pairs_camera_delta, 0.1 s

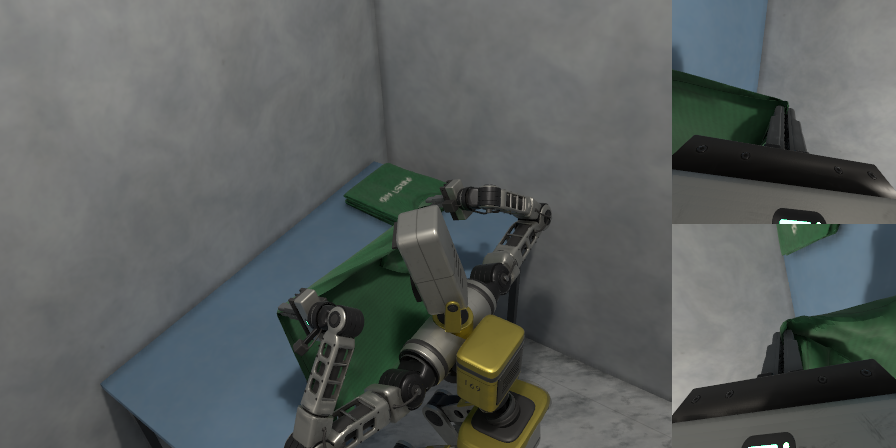R 286 -66 1806, -65 3 76, 43 84 33, 3. L -118 200 1402, -67 -1 75, -39 -84 -37, 3. Base. Camera 1404, -13 -78 -61

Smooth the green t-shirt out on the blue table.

R: position x=+2 y=+0 z=-2 rotation rx=+0.4 ry=-0.2 rz=+0.2 grip=-3 | L: position x=+2 y=+0 z=-2 rotation rx=+0.2 ry=-0.4 rz=+0.2 grip=-3 | base forward=-1 left=+0 turn_left=+0.1
